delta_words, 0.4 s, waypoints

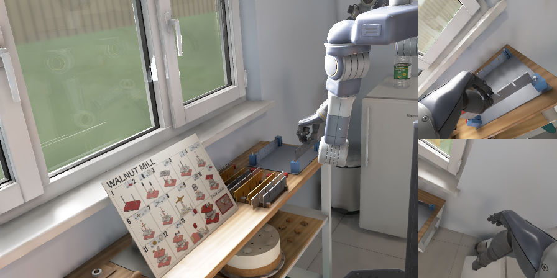R 580 284 1881, 0 100 0, -65 0 76, 96, tips 15 -12 123, 21 106 124, 4 106 125, -13 107 122, -28 104 102. L 345 612 1607, -14 99 4, 81 14 -57, 0, tips 15 -40 124, 24 -53 125, 6 -54 126, -10 -42 56, -22 -42 51. Base. Camera 706, -3 33 94, 99 10 0

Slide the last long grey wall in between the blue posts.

R right 0 tipaway 0 L right 1 down 3 away 1 tipaway 1t501491497i499505498m500505498r500500500l501501501 B500500500
